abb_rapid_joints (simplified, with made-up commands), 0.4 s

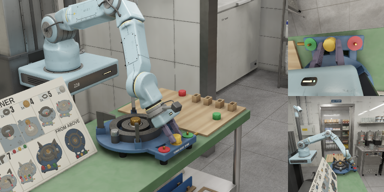R joints 5 66 -25 77 78 35 80, 750 -181 66, 56 6 -83, 10 -100 -1, 30. Torso joints 540. Base. Camera 1540 -1277 746, -59 72 -37, 78 62 -4
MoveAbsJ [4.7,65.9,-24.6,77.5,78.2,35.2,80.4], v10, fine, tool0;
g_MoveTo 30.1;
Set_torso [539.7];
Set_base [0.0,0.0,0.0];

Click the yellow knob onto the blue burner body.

MoveAbsJ [4.9,67.8,-24.3,76.2,78.8,34.5,80.3], v30, fine, tool0;
g_MoveTo 0.0;
Set_torso [538.9];
Set_base [0.0,0.1,0.0];
